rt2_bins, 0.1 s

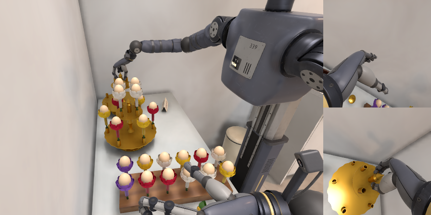R 506 -578 232, -1 0 -100, 90 -43 -1, 28, tips 15 25 124, 24 68 124, 6 68 125, -10 42 59, -21 39 53. L 478 322 407, 54 -83 -16, -84 -53 -10, 96, tips 15 12 123, 21 -106 124, 4 -106 125, -13 -107 122, -28 -104 102. Base. Camera 554 507 691, -24 -81 -53, -96 26 3

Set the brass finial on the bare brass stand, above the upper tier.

0 128 128 128 128 128 158 181 128 128 128 128 128 128 128 128 128 128 128 129 128 128 129 128 128 128 128 128 128 0 128 128 128 128 128 128 128 128 128 128 128 128 128 128 128 128 128 128
